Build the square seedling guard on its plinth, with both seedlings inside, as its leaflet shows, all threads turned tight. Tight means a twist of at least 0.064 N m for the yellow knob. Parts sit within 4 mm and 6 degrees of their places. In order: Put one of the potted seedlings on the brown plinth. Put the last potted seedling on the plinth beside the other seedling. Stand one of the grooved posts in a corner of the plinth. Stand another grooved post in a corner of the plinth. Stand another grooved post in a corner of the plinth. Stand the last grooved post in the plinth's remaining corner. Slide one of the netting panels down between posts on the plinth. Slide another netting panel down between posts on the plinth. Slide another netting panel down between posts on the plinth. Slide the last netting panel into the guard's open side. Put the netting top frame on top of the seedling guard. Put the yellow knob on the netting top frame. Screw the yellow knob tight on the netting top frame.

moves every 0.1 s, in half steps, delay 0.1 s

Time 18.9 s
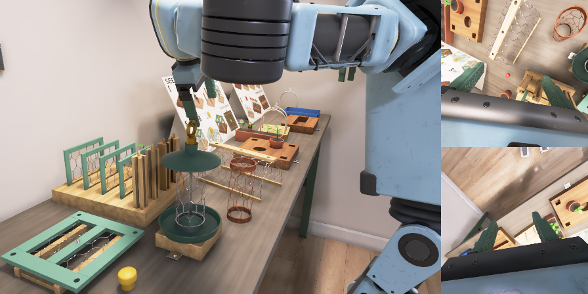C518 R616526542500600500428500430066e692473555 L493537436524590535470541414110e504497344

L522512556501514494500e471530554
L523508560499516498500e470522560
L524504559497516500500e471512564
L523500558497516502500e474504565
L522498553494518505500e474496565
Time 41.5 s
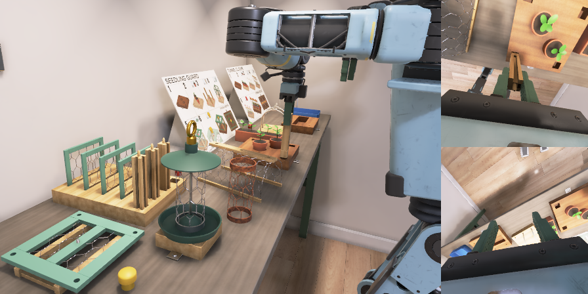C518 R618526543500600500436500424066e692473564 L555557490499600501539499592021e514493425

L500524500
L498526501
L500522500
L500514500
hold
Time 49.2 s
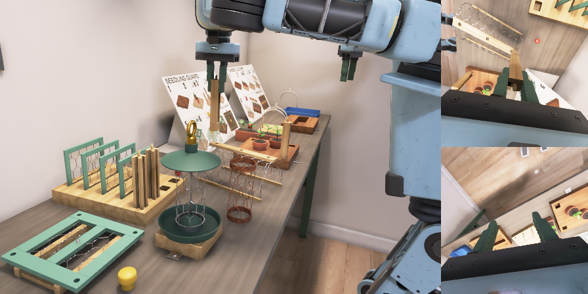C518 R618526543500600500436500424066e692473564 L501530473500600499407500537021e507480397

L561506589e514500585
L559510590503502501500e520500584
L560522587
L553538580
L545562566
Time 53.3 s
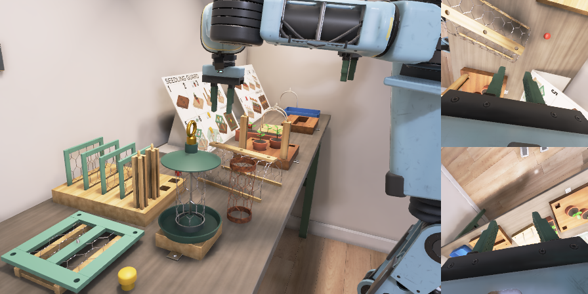C518 R618526543500600500436500424066e692473563 L499545468500600500408500538035e506486392

L442504409500498500500e501504420
L443504410e505504424
L442500411500498500500e510502428
L441502410e512504434
L442504409e512504439
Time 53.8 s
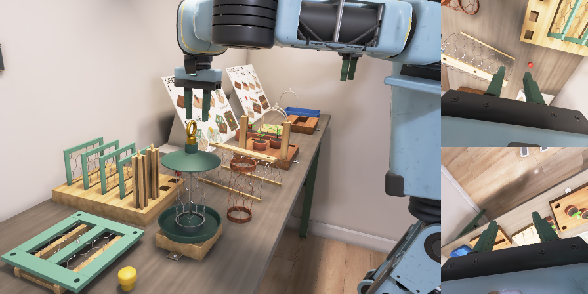C518 R618526543500600500436500424066e692473563 L483546444500600500407500537035e508487371

L442504409
L442502411498498501500
L446500416
L451502422500498500500
L459502436
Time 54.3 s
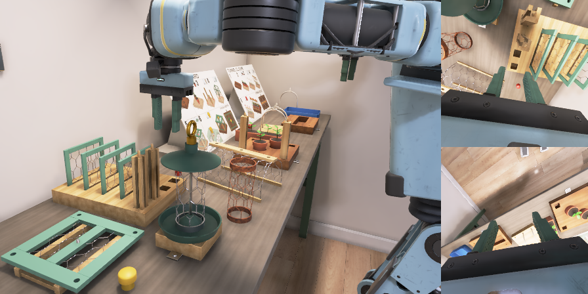C518 R618526543500600500436500424066e692473563 L468547420500600500407500536035e512489357

L470502455
L483500475
hold
L499500498
hold
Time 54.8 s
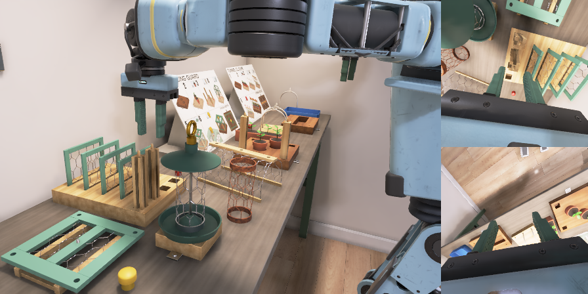C518 R618526543500600500436500424066e692473564 L464547413500600500407500535035e513490355

hold
L500518500
L501536502500498500500
L502544499e500504500
L500542500
L500538500501500502500
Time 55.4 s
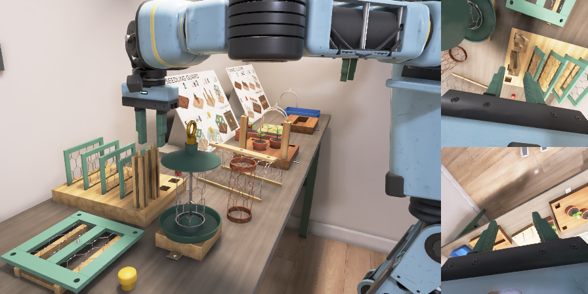C518 R618526543500600500436500424066e692473564 L464554413500600500406500535035e513491355

L500538500
L500534500
L500528500
L500514500
hold
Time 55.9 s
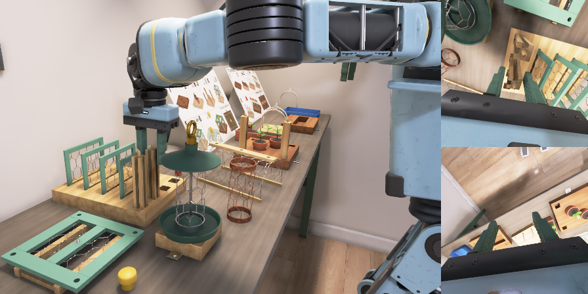C518 R618526543500600500436500424066e692473564 L464563413500600500406500535035e513493356

L501500502
L500500500500500500464
L500500500
hold
hold
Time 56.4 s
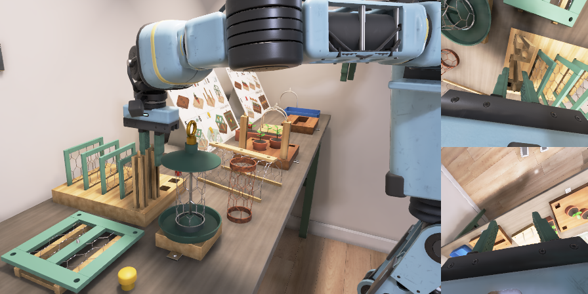C518 R618526543500600500436500424066e692473564 L464563413500600500406500535021e513493356

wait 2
L500476500
L501450502
L506426506500502500500
L514412512500506500500
L535416530500516500500
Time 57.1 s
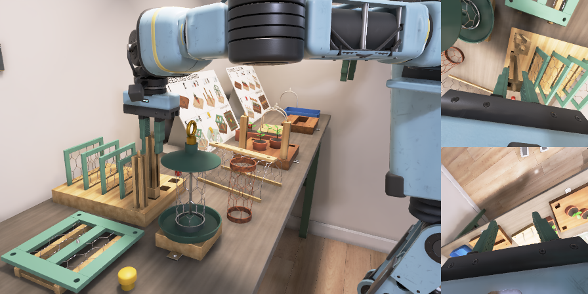C518 R618526543500600500436500424066e692473564 L465548415499600501407499537021e514490354

L555432548499524498500e498476508
L571452562499530498500e495478515
L578466567500534500500
L582478570499534498500
L582476570501534497500
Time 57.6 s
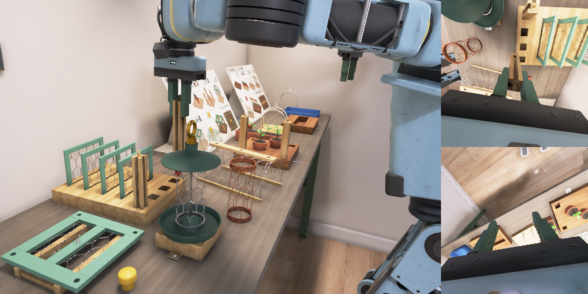C518 R618526543500600500436500424066e692473564 L482536429499600500419499559021e512485359

L582478570502536499500
L582478570500536500500e487482548
L582476570500534500500e488478557
L583476571500534500500e488480561
L582478570501536497500e490482569
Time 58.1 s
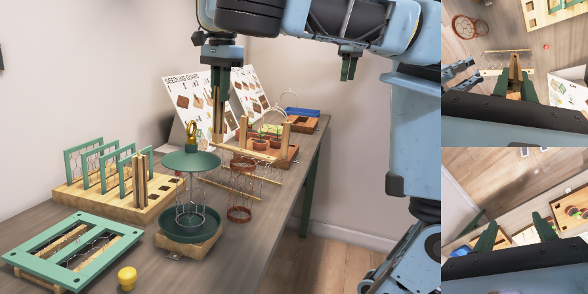C518 R618526543500600500436500424066e692473563 L505530448499600500443499582021e508481373

L582476570501536497500e492482575
L580474571500534500500e497480579
L582480570500534500500e500482584
L582474570502536499500e507480585
L582478570499536498500e512482589
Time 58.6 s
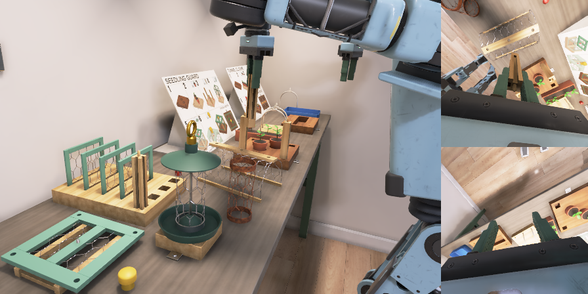C518 R618526543500600500436500424066e692473564 L527524467500600500473500596021e508476396

L582474570500534500500e518480592
L581478568502534499500e523482589
L581478568502536499500e531482589
L582476570500536500500
L582476570500534500500
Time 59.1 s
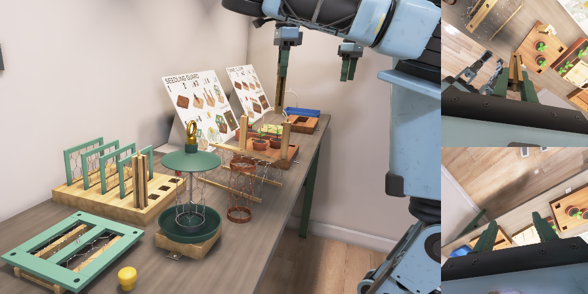C518 R618526543500600500436500424066e692473563 L552517488500600499511501599021e516470421

L582478570502534499500
L582484570502534499500e554488582
L580496566502534499500e559492579
L573526559500532500500e553512568
L561560550500526500500e541532557
